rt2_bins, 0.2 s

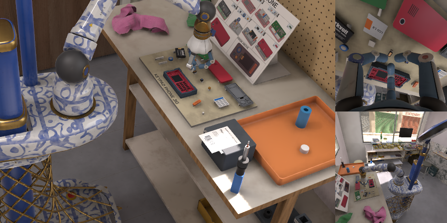R 543 38 43, 0 0 -100, 10 -100 0, 17, tips 0 -17 133, 14 8 133, -14 8 133. Base. Camera -265 -1440 1351, 32 66 -68, 93 -35 10

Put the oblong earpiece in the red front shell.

0 128 128 124 128 128 128 225 128 128 128 128 128 128 128 128 128 128 128 128
